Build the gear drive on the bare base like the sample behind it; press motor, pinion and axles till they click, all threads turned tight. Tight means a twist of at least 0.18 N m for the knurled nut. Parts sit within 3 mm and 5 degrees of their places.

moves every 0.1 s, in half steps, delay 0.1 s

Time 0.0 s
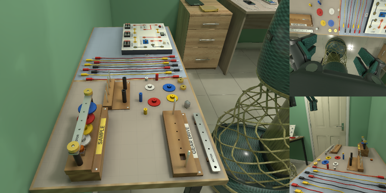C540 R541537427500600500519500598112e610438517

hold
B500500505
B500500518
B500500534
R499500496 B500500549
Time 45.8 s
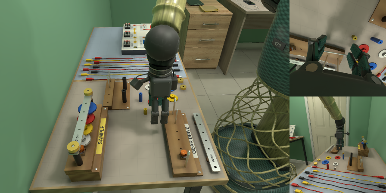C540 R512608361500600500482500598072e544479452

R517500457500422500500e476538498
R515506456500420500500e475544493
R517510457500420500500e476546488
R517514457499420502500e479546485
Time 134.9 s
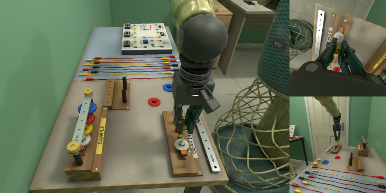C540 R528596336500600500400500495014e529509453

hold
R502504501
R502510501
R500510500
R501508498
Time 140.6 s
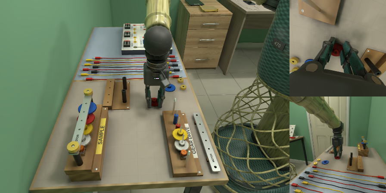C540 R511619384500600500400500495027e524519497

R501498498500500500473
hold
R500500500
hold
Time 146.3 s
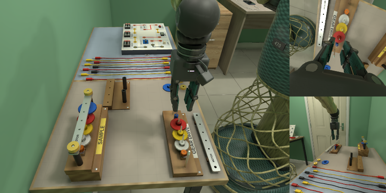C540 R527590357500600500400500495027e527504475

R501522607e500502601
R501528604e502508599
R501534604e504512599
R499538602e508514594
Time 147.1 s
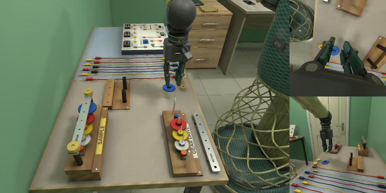C540 R528605401500600499400500495027e531510516

R500526538
R501518521
R501510508
R500506500
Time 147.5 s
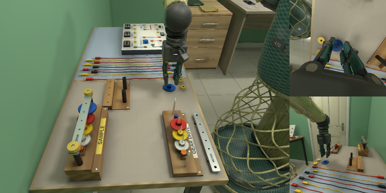C540 R527610407500600500400500495027e532512521

hold
R500500500
hold
hold
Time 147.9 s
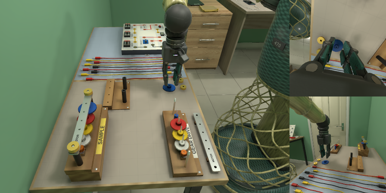C540 R528610407500600500400500495027e532512521

hold
R500510500
R500520500
R500530500e494516498
R500534500e493522496
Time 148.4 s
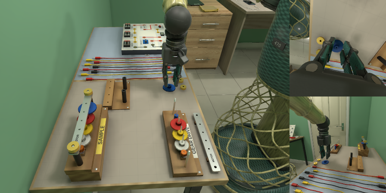C540 R527613407500600500400500495027e531514520

R501528498e493520499
R501518498e496510499
R501508498
R500504500
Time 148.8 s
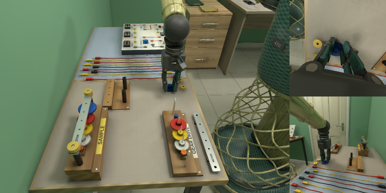C540 R527619407500600500400500495027e530516519

hold
R500500500500500500473
hold
hold
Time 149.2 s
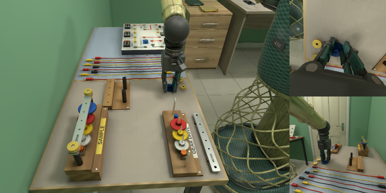C540 R527619407500600500400500495022e530516519

hold
hold
hold
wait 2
R501486496
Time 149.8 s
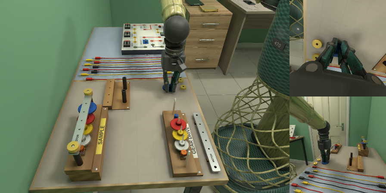C540 R527619407500600500400500495014e530516519

R502470488
R503452468e499478479
R500440446e496474461
R499438429e493472442
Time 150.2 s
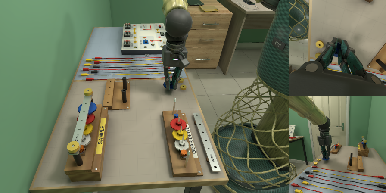C540 R528609401500600500400500495014e530512514

R497440418e491472428
R500444412e492472424
R499450409e493476420
R499456406e494484415
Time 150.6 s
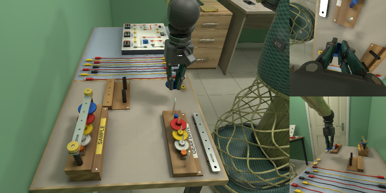C540 R527597382500600500400500495014e528506497

R500462405e497486415
R500472405e498490413
R498482408e499498416
R498504423e499508429
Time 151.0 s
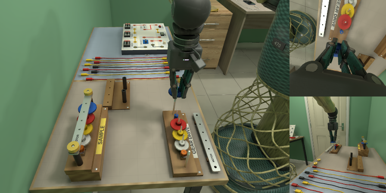C540 R527590361500600501400500495014e527504478

R500522446e496516448
R499526473
R499520492
R501512498
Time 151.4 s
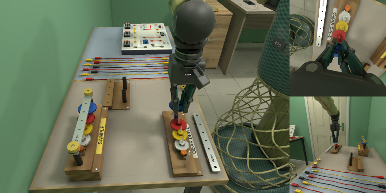C540 R527595353500600500400500495014e527507470

R500506500
hold
hold
hold
R503506500
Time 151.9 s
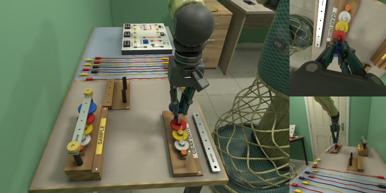C540 R527596353500600500400500495014e527507470

R503510500
R500510500
R500508500
R500506500
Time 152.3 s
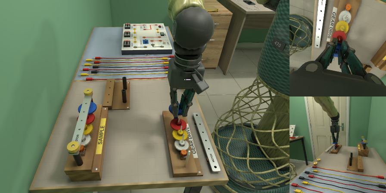C540 R527598353500600500400500495014e526508469

R500506500
hold
hold
hold
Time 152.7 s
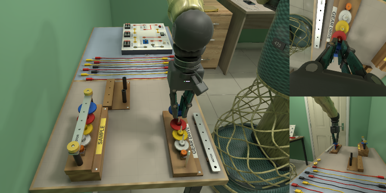C540 R527599353500600500400500495014e526508469

R502510501
R500520500e496514499
R500522500e496516499
R500518500e497512497
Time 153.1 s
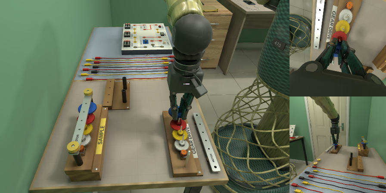C540 R527602353500600500400500495014e526510469

R501510498
R501504498500498500510
R500502500
hold
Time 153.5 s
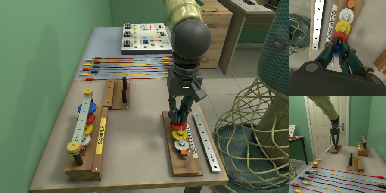C540 R527604353500600500400500494024e525511469

hold
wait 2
R500484500
R500466500
R496444505e507474514
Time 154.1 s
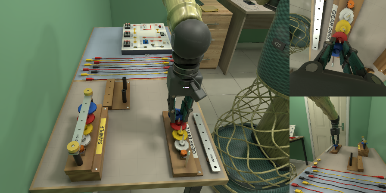C540 R527601353500600500400500494024e526509469

R487434510500500500504e508474522
R464448525e505482532
R442472540e500494544
R424498555500502500500e494510552
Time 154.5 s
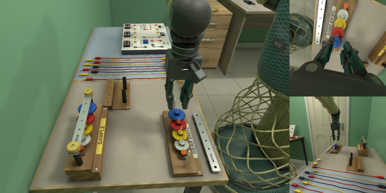C540 R521590357500600500400500494028e527505476

R417516561e493520553
R414524561e492528551
R415528560e492532548
R415532560
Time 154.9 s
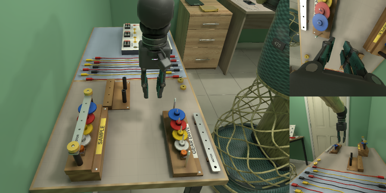C540 R503593370500600500400500495028e525511488

R419532558
R431530550e496524530
R447526537e495526522
R465522523
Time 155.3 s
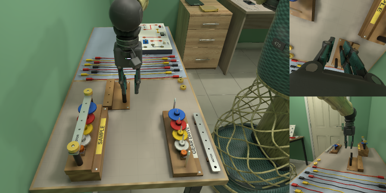C540 R486600382501600500400501495028e524517494

R483516512
R496510502
R500504500
hold
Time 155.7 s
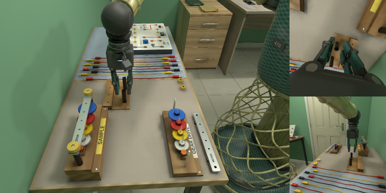C540 R483603384500600500400500495028e524518495

hold
R501500498
R501500498
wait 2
R501514498
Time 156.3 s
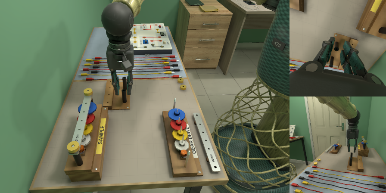C540 R483603384500600500400500495028e524518495

R501530496
R500548497e494524495
R498554499e492532494
R500544500e494526495
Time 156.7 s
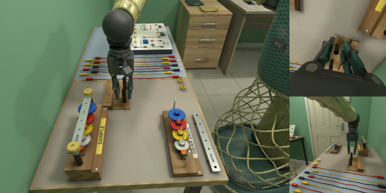C540 R483611384500600500400500495028e523523493

R501528498
R501512498
hold
hold
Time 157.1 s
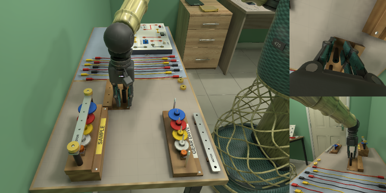C540 R483617384500600500400500495028e522525493

R500500500500500500472
R500500500
hold
hold
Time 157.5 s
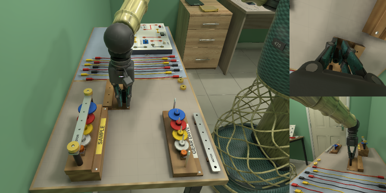C540 R483617384500600500400500495015e522525493

hold
hold
R500486500
R503468497
R514450480e505474491
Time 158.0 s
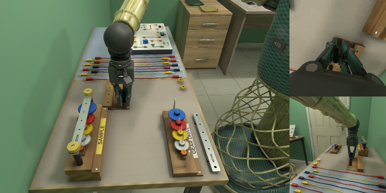C540 R483615384500600500400500495015e522523493

R526440462e505470478
R541444440e503472458
R550452422e503476443
R556464416e503480436
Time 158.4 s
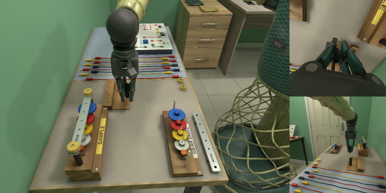C540 R489603374500600500400500495015e523517484

R557472415e504482431
R558474413e507482428
R559476412e509484425
R559480412e511490424
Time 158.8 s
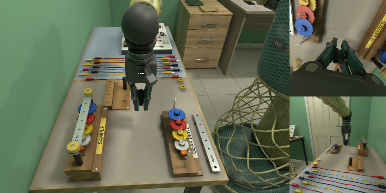C540 R502597355500600500400500495015e525513468

R558484413e512494422
R558488413e515494422
R559488412e517496419
R558490413e520498421
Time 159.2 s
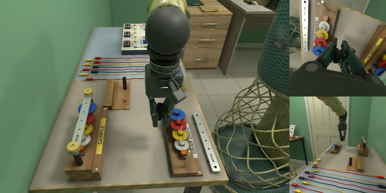C540 R515593335500600500400500495015e528511451

R554492418e522500422
R547494430e520502434
R538498444e517504447
R526502462
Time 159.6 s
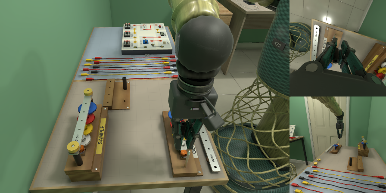C540 R526592318500600500400500495015e533512436

R515502479
R508502491
R503504497
hold
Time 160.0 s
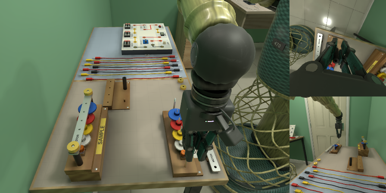C540 R529592314500600500400500495015e534512433

hold
hold
R499504502
R499508502
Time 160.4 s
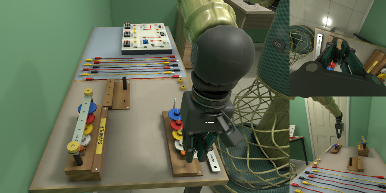C540 R529593314500600500400500495015e534512433

R500510500
R500508500
R500506500
R502506501
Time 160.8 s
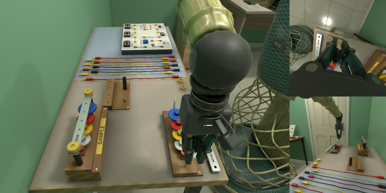C540 R529595314500600500400500495015e534513432

hold
R500500500
hold
hold
R500510500
